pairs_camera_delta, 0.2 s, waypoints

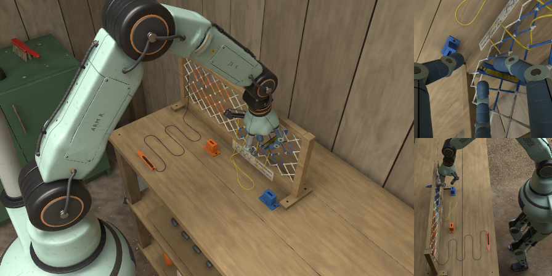R 163 18 1079, 17 62 76, 72 -61 34, 40, tips 0 -36 147, 21 12 147, -21 12 146. Base. Camera 1742, -1 -74 -68

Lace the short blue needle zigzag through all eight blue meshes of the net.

position x=+1 y=+7 z=+7 rotation rx=+0.4 ry=-0.1 rz=-0.4 grip=+1 thumb thumb_x=+0 thumb_y=+0 thumb_z=+0 index index_x=+0 index_y=+0 index_z=+0 middle middle_x=+0 middle_y=+0 middle_z=+0 | base forward=+0 left=+0 turn_left=+0.0
